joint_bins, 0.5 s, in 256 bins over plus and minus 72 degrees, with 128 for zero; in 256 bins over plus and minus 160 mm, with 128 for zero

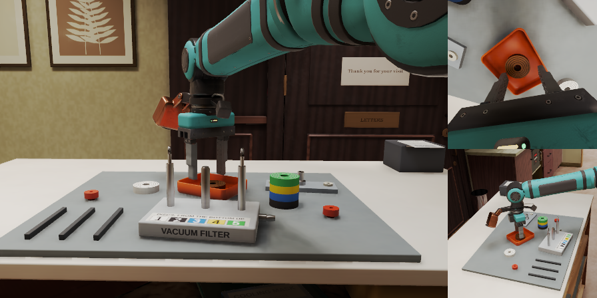R joints 7 24 73 0 84 -17, 887 -108 57, 0 0 -100, -16 99 0, 61. Base. Camera 219 211 231, 87 -47 -17, -47 -88 0

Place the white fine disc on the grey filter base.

117 137 113 128 134 139 162 128 128 128
